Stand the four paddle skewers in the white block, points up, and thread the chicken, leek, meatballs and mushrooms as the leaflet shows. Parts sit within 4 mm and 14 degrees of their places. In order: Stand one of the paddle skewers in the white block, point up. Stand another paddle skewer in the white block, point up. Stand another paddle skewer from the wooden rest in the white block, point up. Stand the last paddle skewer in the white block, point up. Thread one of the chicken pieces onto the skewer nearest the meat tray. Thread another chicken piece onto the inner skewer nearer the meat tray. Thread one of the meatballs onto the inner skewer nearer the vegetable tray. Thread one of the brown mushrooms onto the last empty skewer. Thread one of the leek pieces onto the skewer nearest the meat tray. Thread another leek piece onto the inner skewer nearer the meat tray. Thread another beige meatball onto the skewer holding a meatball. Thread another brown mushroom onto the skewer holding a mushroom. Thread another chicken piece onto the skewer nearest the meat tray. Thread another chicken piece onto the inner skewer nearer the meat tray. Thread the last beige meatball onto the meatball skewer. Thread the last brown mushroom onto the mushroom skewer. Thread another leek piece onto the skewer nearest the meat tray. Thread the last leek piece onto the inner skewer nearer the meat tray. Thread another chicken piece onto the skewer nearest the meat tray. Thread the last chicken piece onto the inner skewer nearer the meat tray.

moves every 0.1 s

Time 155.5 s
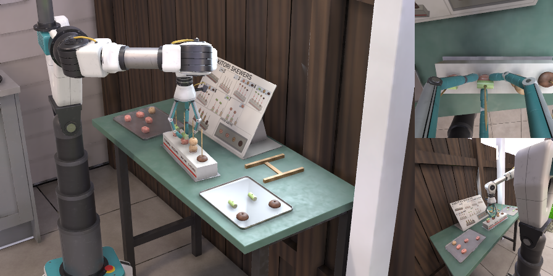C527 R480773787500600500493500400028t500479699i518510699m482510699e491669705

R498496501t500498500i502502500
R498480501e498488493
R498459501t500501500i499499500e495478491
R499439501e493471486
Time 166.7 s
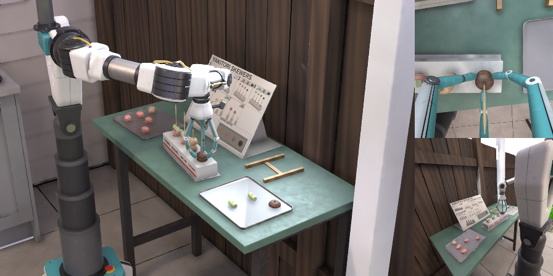C527 R495775752500600500493500400039t500475699i522514699m477513699e475674671

Rt500496500i503502500m497502500
Rt500496500
Rt500497500i502501500
Rt500498500m499500500
R499495500i501500500e498497498
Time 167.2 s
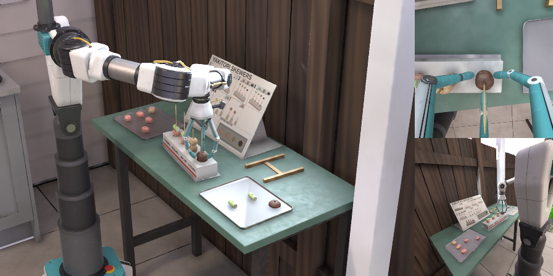C527 R495775752500600500493500400046t500471699i525515699m475515699e475674671

R499480500e495492494
R499461501e493486491
R498442501
R497432502
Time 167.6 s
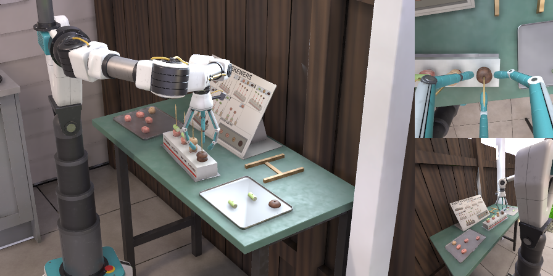C527 R495766752500600500493500400047t500470699i526515699m474515699e474670669

R493431507500499500500
R488437516500498500500t500503500i498499500m502499500
R477457533499496500500t500503499i496498499m504498499e513480521
R466478549499494500500t500506499i492495498m508495498e523481536
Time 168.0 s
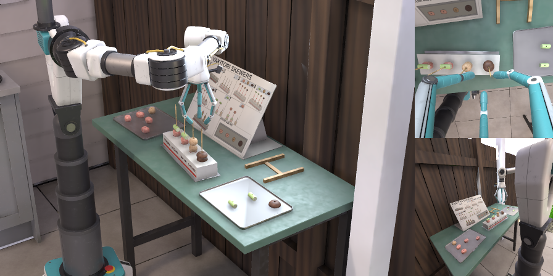C527 R492742757500600501495501400043t500472699i524514699m476514699e474663671

R459493559499493500500t500501500i500499500m501500500e529484550
R457498562500493500500t500504500i496498500m504498500e528486556
R456498562500494500500t500499501i502502501m497502501
R456499561500493501500m498501501
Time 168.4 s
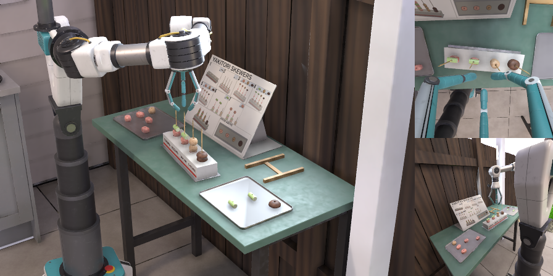C527 R477740779501600499503499400034t500476699i520512699m480512699e485656692

R456498561501493501500i503501501
R456499561501493501500t500499500e514492569
R457504560501493500500
R458511559501492500500
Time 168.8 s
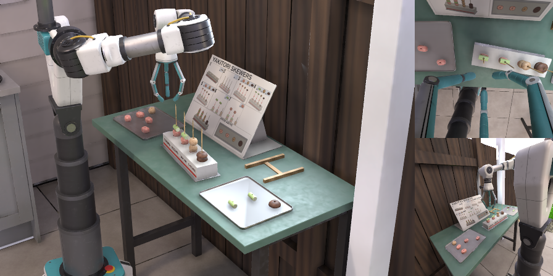C527 R462740801500600499512499401040t500474700i523513700m477513700e491653720

R461526554501491500500
R465539548501491500500
R469550542501491500500
R472555539501491500500e495530553
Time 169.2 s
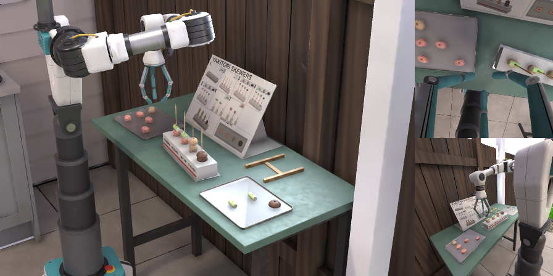C527 R449753819500600499523499403040t500474700i523513700m477513700e492659745

R473557537501490500500
R474557536501490500500
R476552533501491500500
R480543528501493500500
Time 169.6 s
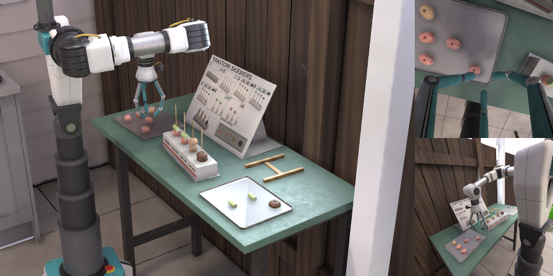C527 R441773832500600499535499406040t500474700i523513700m477513700e488672764

R487526517501496499500
R493511508
hold
hold
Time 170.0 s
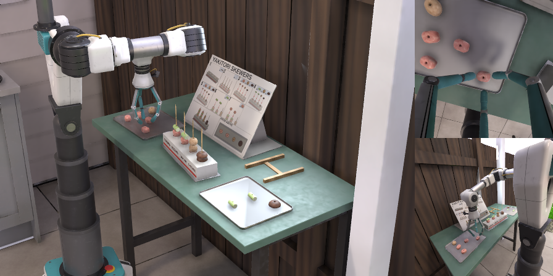C527 R437780836500600500538499408040t500474700i523513700m477513700e486676769

hold
hold
hold
R499507500500506500500
R499514500500511500500
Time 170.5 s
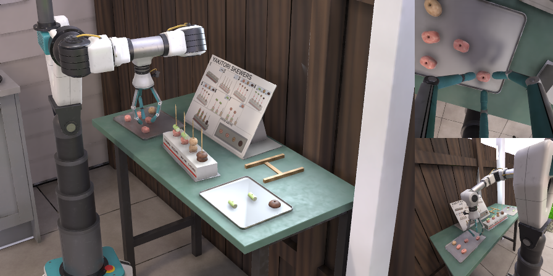C527 R438780836501600500538500407040t500474700i523513700m477513700e486677769

R499522500500512501500
R498524501500508501500
R498522501500504500500
R499516501
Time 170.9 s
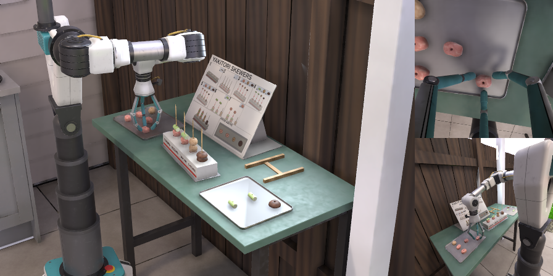C527 R438789836500600500526500403040t500474700i523513700m477513700e485682770

R499509500
R499503500
hold
Rt500503500i497499500m503498500
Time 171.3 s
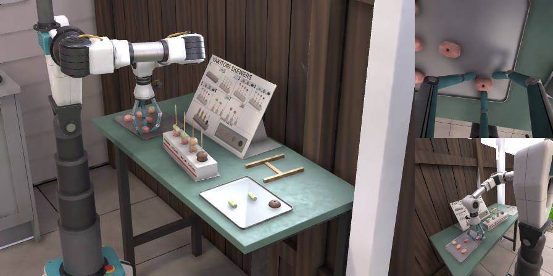C527 R438791836500600500525500403040t500474700i523513700m477513700e485684770

Rt500505500i495498500m505497500
Rt500505500i495498500
Rt500505500i496497500m505497500
Rt500505500i496497500m505497500
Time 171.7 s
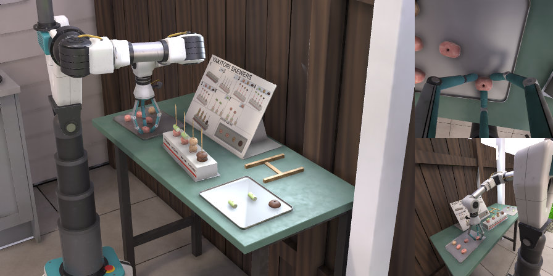C527 R438791836500600500525500403029t500479700i518511700m482511700e485684770

Rt500501500i495497500m500499500
Rt500504499i495497498m505497498
Rt500507497i492495496m509494496
Rt500505498i496497498m508496497
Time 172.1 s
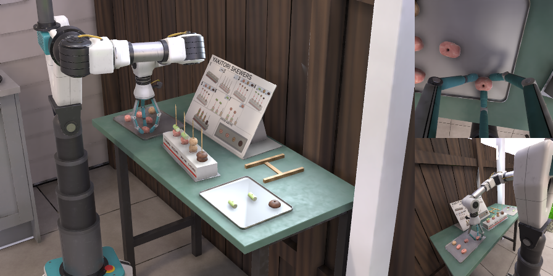C527 R438791836500600500525500403027t500480700i516510700m482510700e485684770

Rm507496498
Ri495498499m506496498
hold
hold
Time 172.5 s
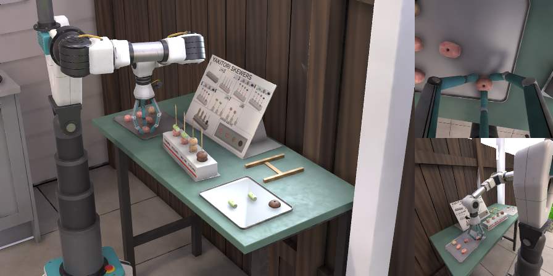C527 R438791836500600500525500403026t500480699i517510699m483510699e485684770

R499485499
R501470497500501500500t500505499i494497498m506495498
R508455490500503500500i493497498
R514448483500506500500
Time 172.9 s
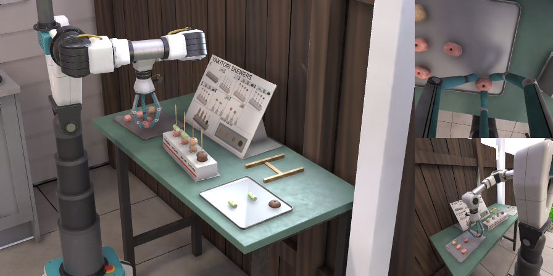C527 R439783835500600500524500403026t500480699i517510699m483510699e487679767

R521443477500507500500m507495498e513462463
R524442474499508500500
R525442472499508500500t500506499
R525443472499509500500t500506498i493496498m509495497
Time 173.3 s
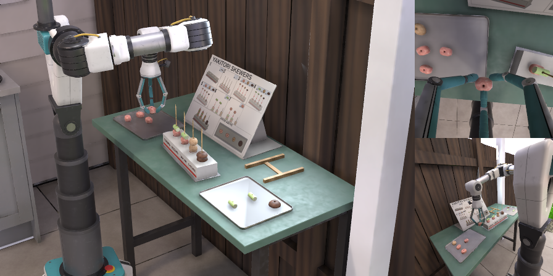C527 R447763826500600500515500401026t500480699i516510699m483510700e491665753

R527444471499509500500
R529447469499509500500m509494497
R533457464499510500500
R537468460499510500500e499486440
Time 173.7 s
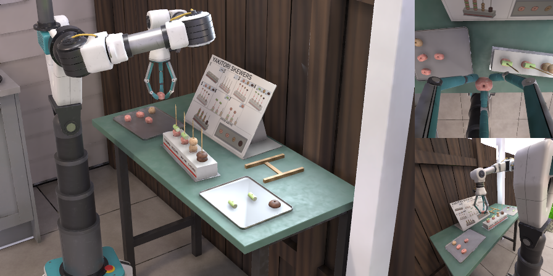C527 R456746816500600500505500400026t500481699i516510699m483510700e492655734

R534482463499509500500e498493446
R527491470499507500500e497497459
R515497483499504500500
R506499493
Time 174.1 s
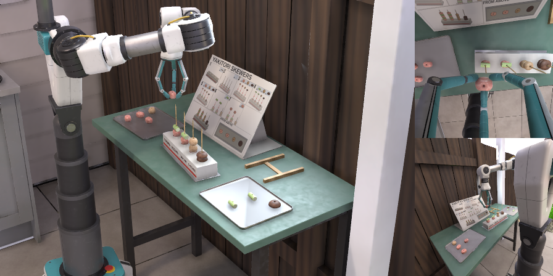C527 R468739803500600500494500400026t500481699i516510699m483510700e491654718

hold
hold
hold
hold
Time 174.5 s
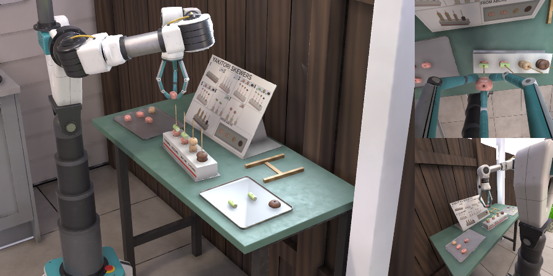C527 R469739802500600500493500400026t500481699i516510699m483510700e491654718

R502507502500503500500
R506515504500505499500
R505519504t500505499i492497498m508494497
R502519502
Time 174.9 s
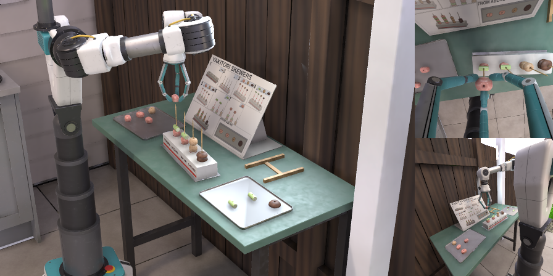C527 R471744803500600499489500401026t500481699i516510699m483510700e492656719

R499525501
R498534500
R499545500
R499550501501500500500
